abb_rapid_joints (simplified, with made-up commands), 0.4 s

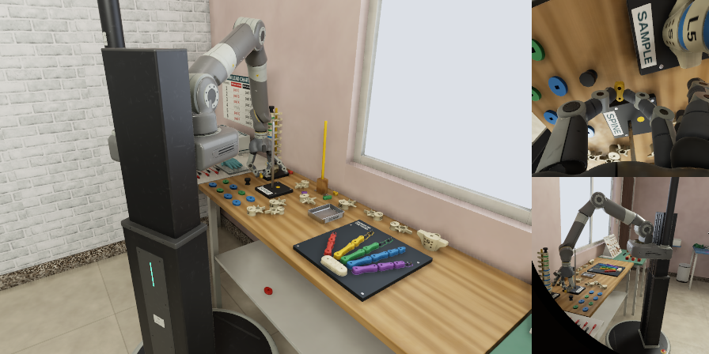R joints -7 59 9 95 -24 32 60, 606 128 60, 0 0 -100, 74 -68 0, 9, tips 0 -19 176, 30 113 166, 0 14 178, -30 115 164. Torso joints 876. Base. Camera -665 -705 644, 78 50 -37, 54 -84 0
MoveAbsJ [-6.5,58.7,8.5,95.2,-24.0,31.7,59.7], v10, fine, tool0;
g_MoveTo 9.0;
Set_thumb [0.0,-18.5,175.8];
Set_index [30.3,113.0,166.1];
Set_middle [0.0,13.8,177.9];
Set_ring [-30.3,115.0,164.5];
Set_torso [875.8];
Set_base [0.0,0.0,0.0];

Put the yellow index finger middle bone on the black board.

MoveAbsJ [-2.5,50.1,13.3,106.6,-31.2,32.8,42.2], v200, fine, tool0;
g_MoveTo 0.0;
Set_thumb [0.0,-16.7,175.1];
Set_index [30.3,112.8,166.3];
Set_middle [0.0,10.5,176.5];
Set_ring [-30.3,113.6,165.3];
